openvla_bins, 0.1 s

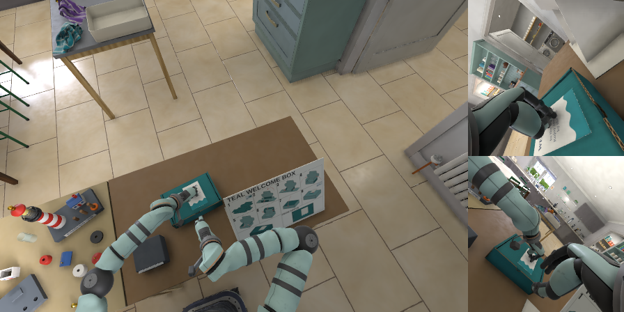R -109 262 843, -5 27 96, -39 -89 23, 26, tips 13 20 105, 18 59 105, 4 59 105. L -176 173 1057, 10 19 98, -67 74 -8, 0, tips 12 -41 98, 21 -44 106, 3 -38 103. Base. Camera 1878, -4 -45 -89

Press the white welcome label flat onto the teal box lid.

128 128 128 128 128 128 83 128 128 128 128 128 128 128 128 128 128 128 127 128 128 128 0 128 128 128 128 128 128 128 128 128 128 128 128
